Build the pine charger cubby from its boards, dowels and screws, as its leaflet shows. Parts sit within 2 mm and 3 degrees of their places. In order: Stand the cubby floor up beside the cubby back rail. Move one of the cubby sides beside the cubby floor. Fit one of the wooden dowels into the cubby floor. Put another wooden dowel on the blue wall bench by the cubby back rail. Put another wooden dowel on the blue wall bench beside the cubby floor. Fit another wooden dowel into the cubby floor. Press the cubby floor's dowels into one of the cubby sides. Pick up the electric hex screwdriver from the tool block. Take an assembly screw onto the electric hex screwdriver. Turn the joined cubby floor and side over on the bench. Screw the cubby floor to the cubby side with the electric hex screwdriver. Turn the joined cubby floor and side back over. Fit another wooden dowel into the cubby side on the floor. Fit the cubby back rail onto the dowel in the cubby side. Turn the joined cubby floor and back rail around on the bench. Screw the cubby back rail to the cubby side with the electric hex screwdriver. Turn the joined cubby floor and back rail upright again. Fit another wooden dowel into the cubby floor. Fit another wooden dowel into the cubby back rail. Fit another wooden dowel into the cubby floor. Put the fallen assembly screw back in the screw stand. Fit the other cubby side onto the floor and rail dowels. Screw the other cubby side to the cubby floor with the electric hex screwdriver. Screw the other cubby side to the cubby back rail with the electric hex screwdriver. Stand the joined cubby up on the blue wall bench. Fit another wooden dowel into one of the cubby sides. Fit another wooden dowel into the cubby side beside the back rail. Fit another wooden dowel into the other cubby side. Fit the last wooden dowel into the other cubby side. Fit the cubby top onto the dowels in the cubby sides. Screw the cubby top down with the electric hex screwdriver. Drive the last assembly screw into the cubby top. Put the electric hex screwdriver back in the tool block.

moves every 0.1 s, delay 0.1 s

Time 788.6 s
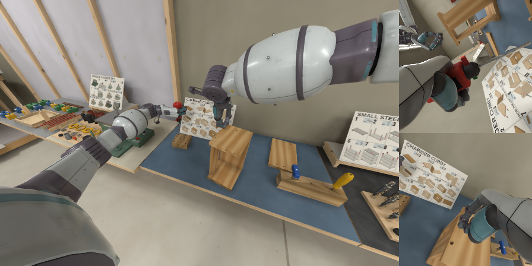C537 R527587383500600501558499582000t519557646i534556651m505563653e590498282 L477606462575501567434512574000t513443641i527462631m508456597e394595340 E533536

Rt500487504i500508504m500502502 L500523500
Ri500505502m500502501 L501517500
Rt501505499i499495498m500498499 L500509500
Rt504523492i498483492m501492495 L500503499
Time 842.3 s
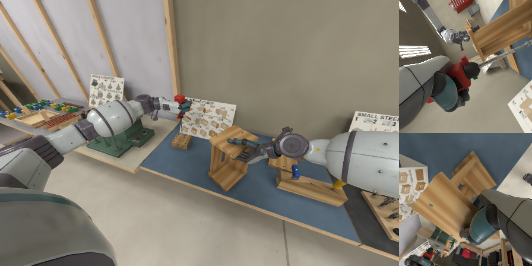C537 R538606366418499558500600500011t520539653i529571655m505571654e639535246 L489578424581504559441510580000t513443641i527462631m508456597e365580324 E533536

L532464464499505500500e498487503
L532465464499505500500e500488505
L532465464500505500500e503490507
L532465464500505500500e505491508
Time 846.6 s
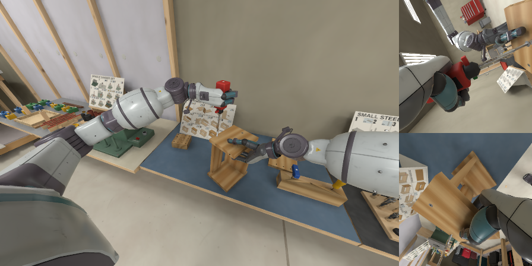C537 R538606366418499558500600500011t520539653i529571655m505571654e638535246 L538553387589504545455513588000t513443641i527462631m508456597e382580338 E533536

L500502500
L500505500
L499506500
L499505500
L499505500
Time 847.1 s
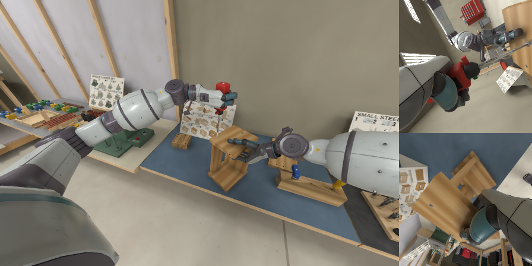C537 R538606366418499558500600500011t520539653i529571655m505571654e638535246 L538555388589504545455513588000t513443641i527462631m508456597e381581338 E533536

L500506499499500500500
L499506499
L499507499
L500507500
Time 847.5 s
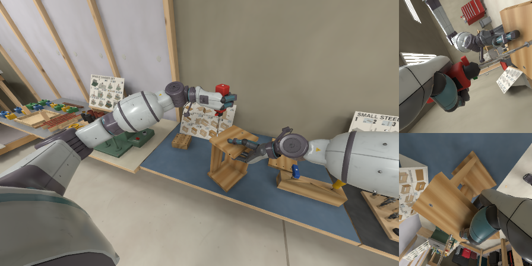C537 R538606366418500558500600500011t520540653i529571655m505571654e638535246 L537557388589504545455513588000t513443641i527462631m508456597e381582338 E533536

hold
L501507501
hold
hold
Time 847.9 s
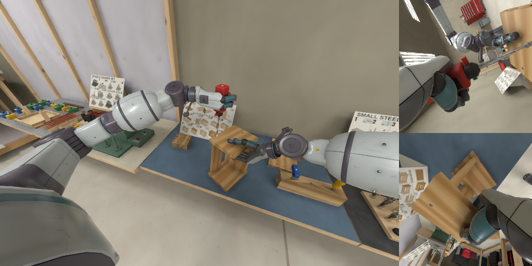C537 R538606367418499558500600500011t521539653i529571655m505571654e638536247 L537557388589506546454513588000t513443640i527462631m508456597e381581338 E533536

hold
L500505499
hold
L499505498501501498500
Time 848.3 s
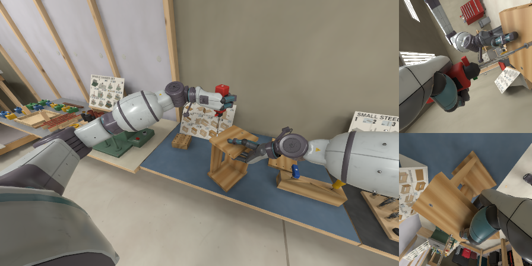C537 R538606367418499558500600500011t520539653i529571655m505571654e638535247 L537558388589506546454513588000t513443640i527462631m508456597e381581338 E533536

L497504497502501497500
L497504497
L498504498
hold
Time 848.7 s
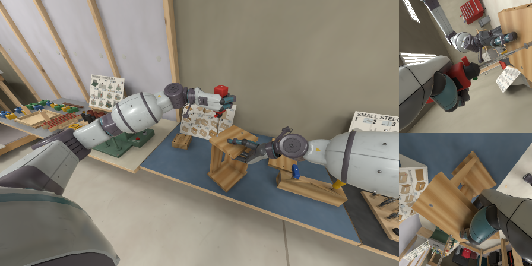C537 R538606366418499558500600500011t520539653i529571655m505571654e638535247 L536558387589503546454513588000t513443640i527462631m508456597e380582337 E533536

L500504499
hold
hold
L500503499
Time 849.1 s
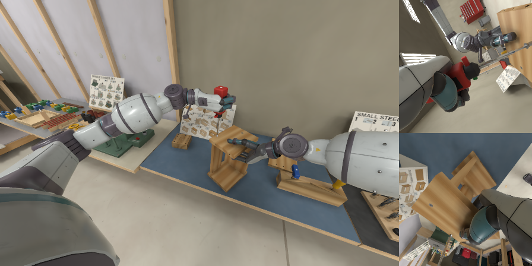C537 R538606366418499558500600500011t520540653i529571655m505571654e638535247 L536558387589503546454513588000t513443640i527462631m508456597e380583336 E533536

Rt503540482m501489495 L500503499
hold
L500503499
hold
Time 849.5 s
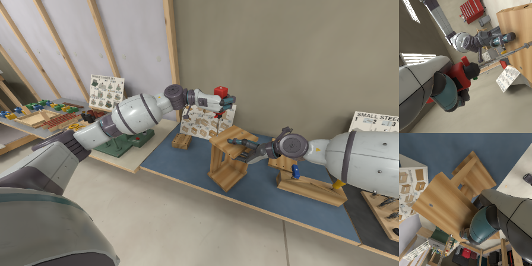C537 R538606366418500558500600500011t520540653i529571655m506571654e638535247 L536559387589502546454513588000t513443640i527462631m508456597e380583336 E533536

hold
L500503499
hold
hold
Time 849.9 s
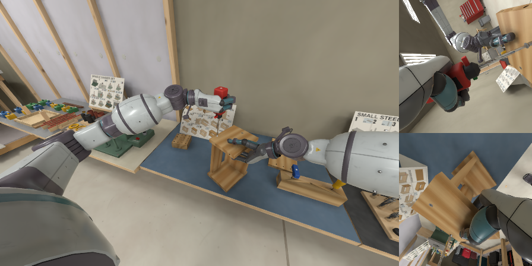C537 R538606366418500558500600500011t520540653i529571655m506572654e638535247 L536559387588502547454513588000t513443640i527462631m508456597e380583336 E533536

L500503499
hold
L500503499
hold
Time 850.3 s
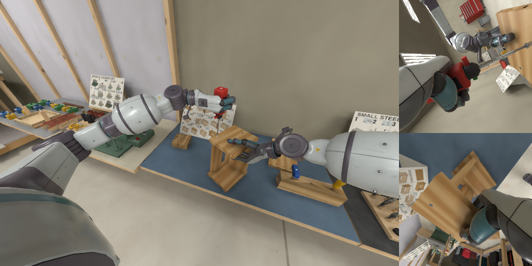C537 R538606366418500558500600500011t520540653i529571655m506572654e638535247 L536559387588502547453513588000t513443640i527462631m508456597e380583336 E533536

hold
hold
L501505500499502501500
L501508501
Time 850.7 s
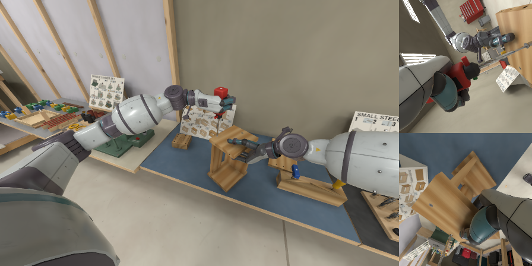C537 R538606366418500558500600500011t520540653i529571655m506572654e638535247 L536559387588503547453513588000t513443640i527462631m508456597e380583336 E533536

L501508500499502501500
hold
L501508499
hold
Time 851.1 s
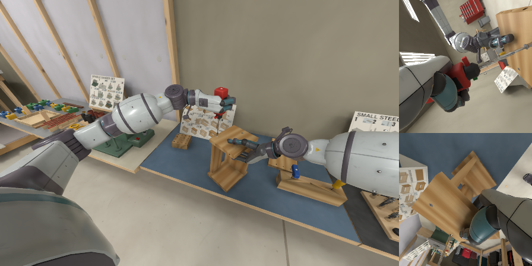C537 R538606367418499558500600500011t520540653i529571655m506572654e638536247 L537560388588505547453513587000t513444640i527462631m508456597e380582337 E533536

hold
L500507499
L500507499
L500507499
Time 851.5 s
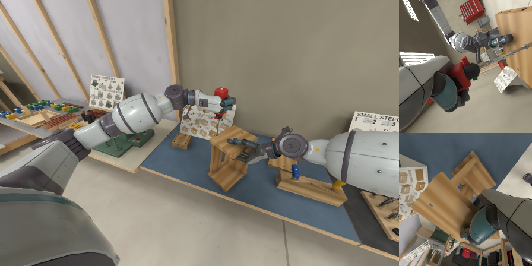C537 R538606367418500558500600500011t520540653i529571655m506572654e638535247 L537560388588505547453513587000t513444640i527462631m508456597e380582337 E533536

hold
L500507499
hold
hold
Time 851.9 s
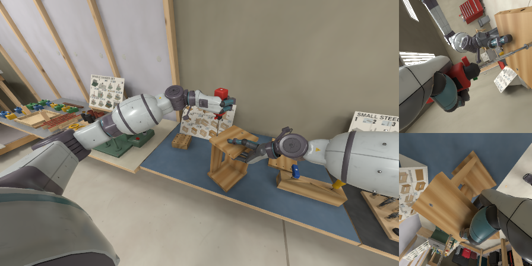C537 R538606367418500558500600500011t520540653i529571655m506572654e638535247 L537561388588505547453513587000t513444640i527462631m508456597e380583337 E533536

L501506499
L501506499
L500506499
L500506499
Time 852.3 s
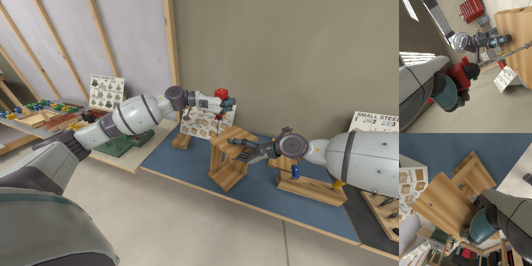C537 R538606366418500558500600500011t520540653i529571655m506572654e638535247 L537561388588505547453513587000t513444640i527462631m508456597e380583336 E533536

hold
L500506499
hold
hold
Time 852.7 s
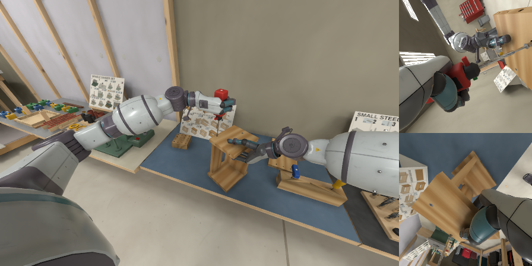C537 R538606366418500558500600500011t520540653i529571655m506572654e638535247 L537562388588505547452513587000t513444640i527462631m508456597e380583336 E533536

hold
hold
hold
L500505498
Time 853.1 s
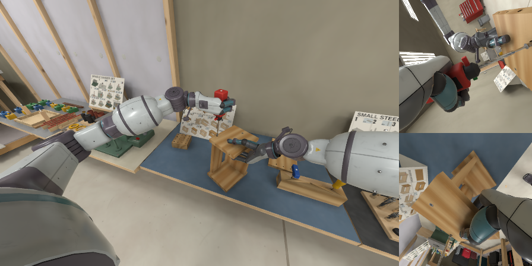C537 R538606366418500558500600500011t520540653i529571655m506572654e638535247 L537562388588504548452513587000t513444640i527462631m508456597e380583336 E533536

L500507497
hold
L500507498500503500500
hold
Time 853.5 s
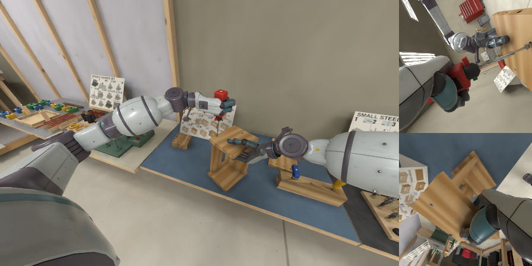C537 R538606366418500558500600500011t520540653i529571655m506572654e638535247 L537562388588504547452513587000t513444640i527462631m508456597e380584336 E533536

hold
hold
hold
hold
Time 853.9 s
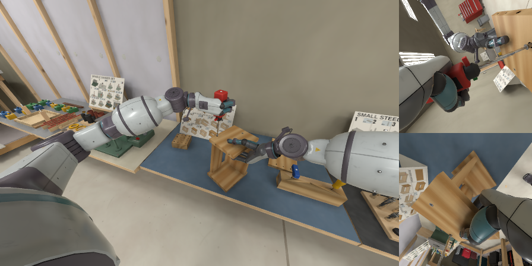C537 R538606366418500558500600500011t520540653i529571655m506572654e638535247 L536563388588504548452513587000t513444640i527462631m508456597e379583336 E533536

L500506498
L500507498
hold
hold
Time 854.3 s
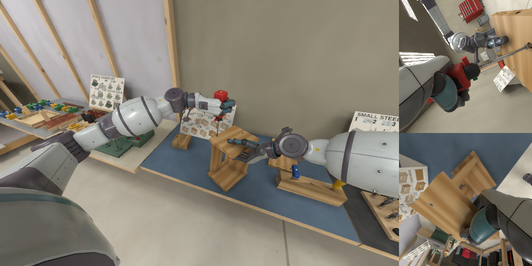C537 R538606366418500558500600500011t520540653i529571655m506572654e638535247 L536563388588504548452513587000t513444640i527462631m508456597e379584336 E533536

L500507498
hold
L500507498
L500507499
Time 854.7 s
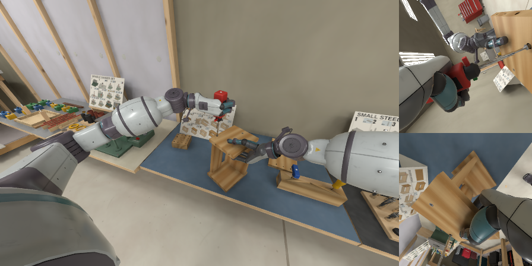C537 R538606366418500558500600500011t520540653i529571655m506572654e638535247 L536563388588504548452513587000t513444640i527462631m508456597e379584336 E533536

hold
L500507498
L501507498
L500507498
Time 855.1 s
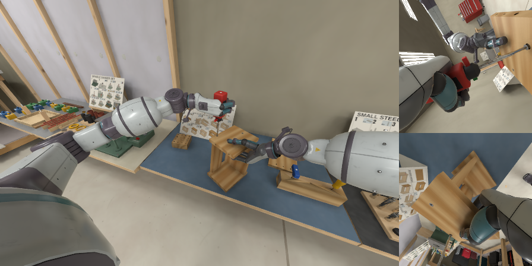C537 R538606366418500558500600500011t520540653i529571655m506572654e638535247 L536564388587504548452513587000t513444640i527462631m508456597e379584335 E533536

L500507499
hold
L501504498
L501500498
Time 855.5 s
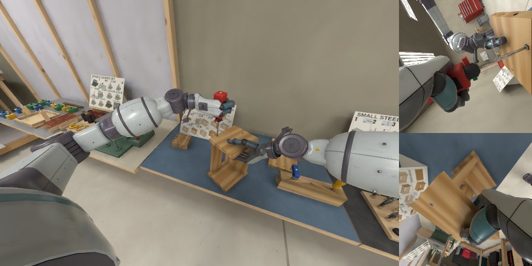C537 R538606366418500558500600500011t520540653i529571655m506572654e638535247 L536564388587504548452513587000t513444640i527462631m508456597e379584335 E533536

hold
hold
hold
L497500496
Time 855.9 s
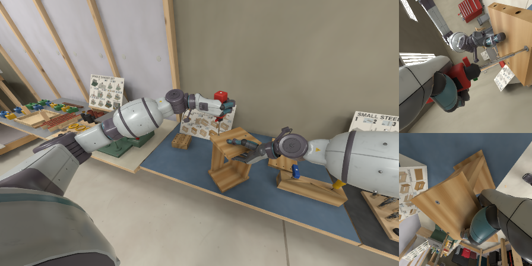C537 R537606366418500558500600500011t518540653i528571655m506572655e638535246 L537564388588502548452512587000t513444640i527461631m508456597e380585335 E533536

hold
hold
Rt508540482 L498504494
L498508495
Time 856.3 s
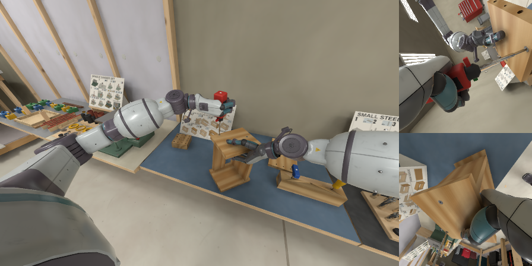C537 R537606366418500558500600500011t517540653i528571655m506572655e638534247 L537563388588501548452512587000t513444640i528461631m508457597e380586335 E533536

L497510495
L497510496
hold
hold
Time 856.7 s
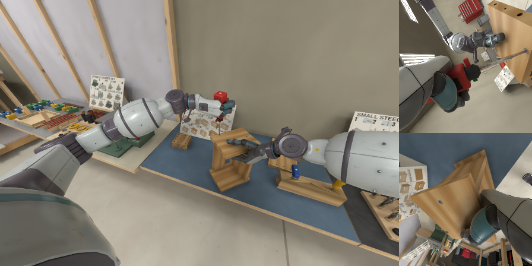C537 R537606366418500557500600500011t518540653i528571655m506572655e638535247 L537564388588502547453512587000t512444640i528461631m507456597e380586336 E533536

L498507497
L498503497
L498502497
hold
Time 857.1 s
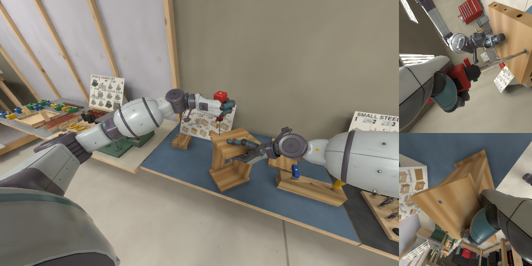C537 R538606366418500558500600500011t518540653i528571655m506572655e638535247 L537564388588503547453512588000t512444640i528461631m507456597e380585336 E533536

Rt509540482i500474488m500488494 L497502496498502501500
hold
hold
Ri497477490m501490495
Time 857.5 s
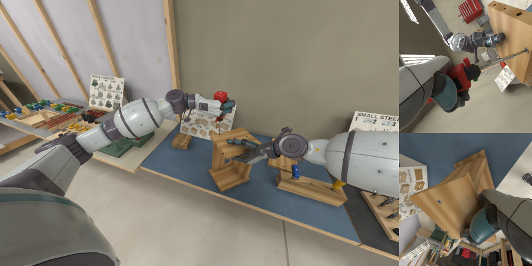C537 R538606366418500558500600500011t521540653i533571655m505572654e638535247 L537563388588501547453512588000t512444640i527461631m507456597e380586335 E533536

hold
Ri495478491 L499503499
Ri493480491 L501499500
L502495501
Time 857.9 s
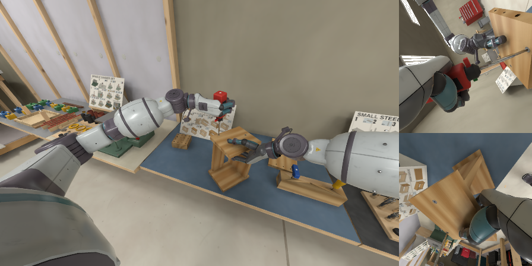C537 R538606366418500557499600500011t522540653i536571655m504572654e639536246 L537563388589501545455512588000t513444640i527462631m507456597e381586335 E533536

Ri495476490m502489495 L501491500
Rt506539483i497474489 L500486499
L500480499
Ri495476490m501488495 L500478500
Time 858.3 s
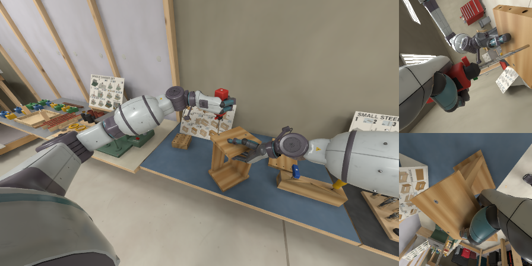C537 R538606366418500557500600500011t522540653i534572655m505572654e639535246 L537560388589503545455513588000t513444640i527462631m508456597e381584336 E533536

Ri488481492 L500486500
hold
Ri493476489
Ri497472488m501487494
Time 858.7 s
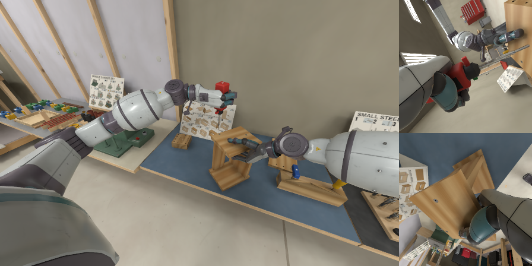C537 R538606367418499557500600500011t523541653i531573656m505573654e638535246 L537554388589503545455513588000t513444640i527462631m508456597e381581338 E533536

hold
Rt502534487i497475490m501488495
Rt500517495i496489496m501495498
Rt499501500i497500500m500501501
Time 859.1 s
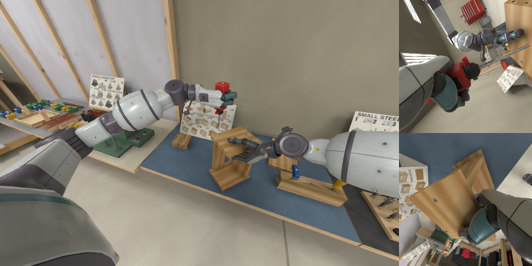C537 R538606366418500557500600500011t525540653i536572656m504572654e638536246 L537554388589503545455513588000t513444640i527462631m508456597e382581338 E533536

Rt499501499i498501500m500501500
Rt499500499i499501500m500501500
Ri499501499m500501499
Rt499499499i499502499m500502499
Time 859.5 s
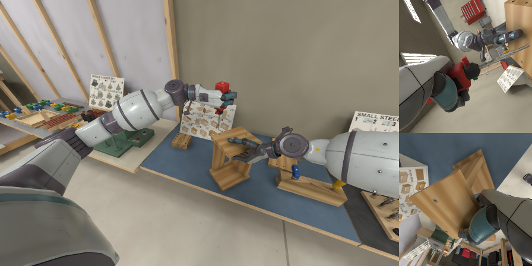C537 R538606366418499557500600501016t524538653i534574656m504574655e639536246 L537554388589503545455513588000t513444640i527462631m508456597e381581338 E533536

Rt499496500i499506499m500506500
Rt498493500i499509499m501508500
Rt498496500i498506499m501505500
Rt499499500i498502500
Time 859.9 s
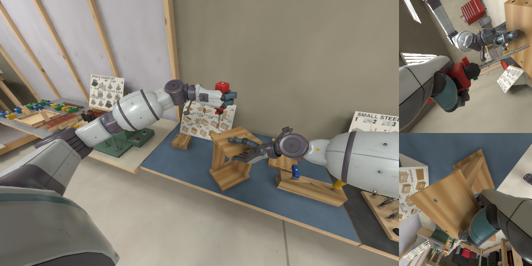C537 R538606366418499557500600501024t523535653i532580655m504580654e639536246 L537554388589503545455513588000t513444640i527462631m508456597e382581338 E533536

Rt499502500
hold
R499501499500505500500
R497501497499512500500
